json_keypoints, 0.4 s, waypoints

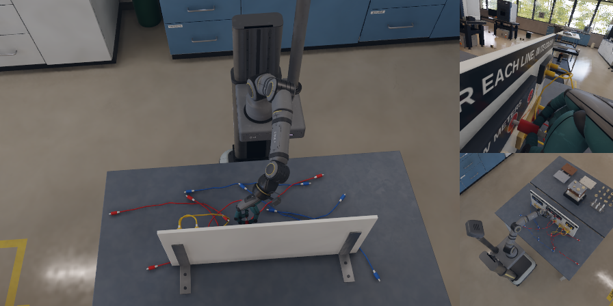R 665 -110 226, 54 -2 -84, -3 -100 0, 2, tips 14 28 90, 15 48 91, 5 38 53. Base. Camera 1239 -153 1574, -54 0 -84, 6 100 -3
{"arm": {"points": [599.9, -108.0, 326.7, 665.4, -98.6, 226.0, 664.7, -121.0, 225.9], "thumb": [14.5, 27.6, 90.1], "index": [15.4, 47.7, 91.2], "middle": [5.2, 37.5, 53.2]}, "base": [0.0, 0.0, 0.000]}

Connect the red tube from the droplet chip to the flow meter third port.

{"arm": {"points": [603.1, -106.3, 327.3, 669.5, -99.3, 227.2, 668.6, -119.3, 227.1], "thumb": [16.6, 42.5, 82.1], "index": [18.5, 33.7, 82.8], "middle": [5.2, 37.0, 53.8]}, "base": [0.1, -0.1, 0.000]}
